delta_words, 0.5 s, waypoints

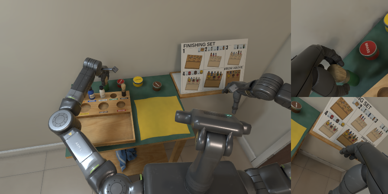R 405 618 534, 0 100 0, -6 0 100, 96, tips 15 -12 123, 21 106 124, 4 106 125, -13 107 122, -28 104 102. L -200 770 788, 0 100 0, -6 0 -100, 40, tips 15 -19 124, 24 -73 125, 6 -73 125, -10 -40 66, -22 -39 60. Base. Camera 842, 4 75 66, 100 -5 0

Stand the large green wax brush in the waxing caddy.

R right 0 tipaway 0 L down 15 tipaway 0 close 23t500494500i500507500m500508500r500500500l500500500 B500500500
